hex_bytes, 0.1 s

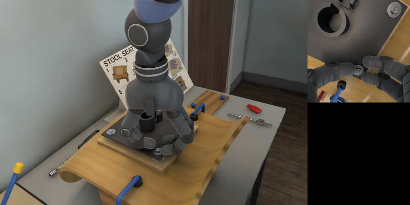R -15 395 431, 1 100 0, 99 -1 -16, 11, tips 0 -17 158, 15 16 160, -15 17 161. Base. Camera 625, -4 54 84, 100 7 0

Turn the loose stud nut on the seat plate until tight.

7FC7F38018068055B3EE8800800800800800800800800800800800800
